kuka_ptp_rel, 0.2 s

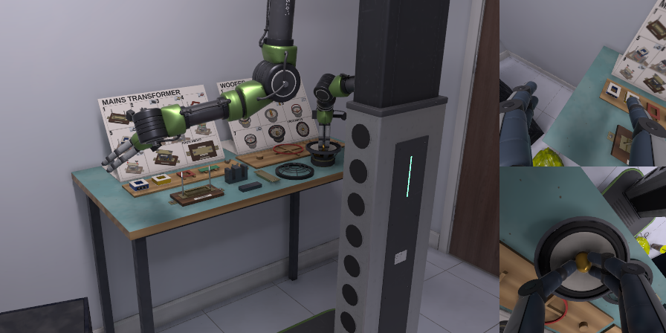R joints -14 -16 93 -33 -58 -114, 371 -192 69, -6 5 -100, -78 63 8, 15, tips 0 -17 145, 12 15 146, -12 15 146. L joints 78 -3 85 64 -98 19, 347 559 191, 74 27 -61, 41 -91 10, 126, tips 0 75 145, 12 -74 147, -12 -74 147. Torso joints 841. Base. Camera -975 1011 659, 78 -51 -35, -55 -84 -1

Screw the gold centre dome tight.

R: PTP_REL {A1 -1.13, A2 2.92, A3 -2.49, A4 -1.09, A5 -14.47, A6 19.92}
R: GRIP(0.2)
R: SET_thumb({thumb_x 0.0, thumb_y 3.0, thumb_z -2.1})
R: SET_index({index_x 0.0, index_y -2.3, index_z -1.0})
R: SET_middle({middle_x 0.0, middle_y -2.9, middle_z -1.2})
